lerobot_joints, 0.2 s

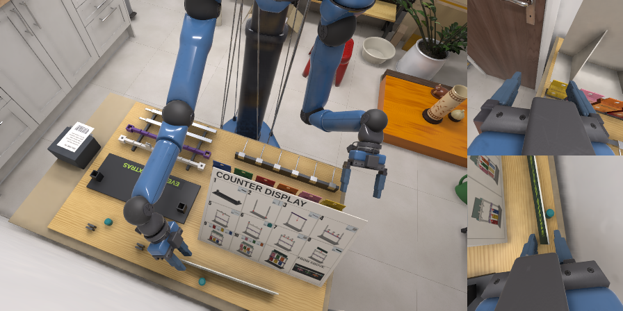R joints 2 57 41 34 -77 -92, 802 -123 924, 35 53 -77, 93 -13 34, 36. L joints 34 5 137 29 -88 -20, 516 379 1017, 86 0 -50, 0 -100 0, 94. Torso joints 593. Base. Camera 879 -3 1763, -48 -4 -88, -17 98 5
{"right_j1.pos": 2.3, "right_j2.pos": 56.8, "right_j3.pos": 41.1, "right_j4.pos": 33.9, "right_j5.pos": -77.2, "right_j6.pos": -92.3, "right_grip.pos": 38, "left_j1.pos": 34.0, "left_j2.pos": 5.4, "left_j3.pos": 137.3, "left_j4.pos": 28.8, "left_j5.pos": -88.1, "left_j6.pos": -19.7, "left_grip.pos": 100, "t1.pos": 592.9, "forward.pos": 0.0, "left.pos": 0.0, "turn_left.pos": 0.0}

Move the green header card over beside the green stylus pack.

{"right_j1.pos": 2.3, "right_j2.pos": 56.8, "right_j3.pos": 41.1, "right_j4.pos": 33.9, "right_j5.pos": -77.2, "right_j6.pos": -92.3, "right_grip.pos": 32, "left_j1.pos": 34.0, "left_j2.pos": 5.4, "left_j3.pos": 137.3, "left_j4.pos": 28.8, "left_j5.pos": -88.1, "left_j6.pos": -19.7, "left_grip.pos": 100, "t1.pos": 592.9, "forward.pos": 0.1, "left.pos": 0.0, "turn_left.pos": 0.0}
